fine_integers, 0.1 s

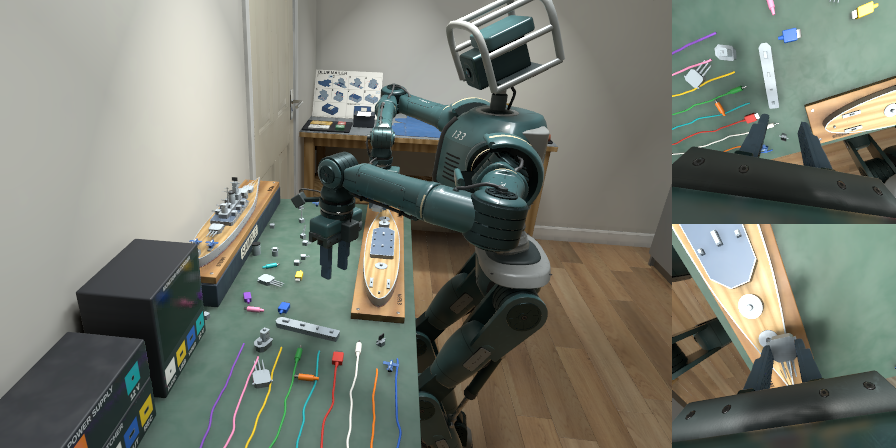R 305 -142 84, 0 -1 -100, 99 -14 0, 31. L 381 379 153, 1 0 -100, -54 -84 0, 42. Base. Camera 298 1252 655, 9 -90 -42, -99 -11 3
30471,-14243,8401,23697,20598,-112,3065,38149,37862,15253,-30125,8867,-136,4157,0,0,0

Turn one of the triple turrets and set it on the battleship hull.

28197,-13537,7297,22352,22097,-97,2572,38142,37856,15232,-30124,8867,-138,4157,1,18,1
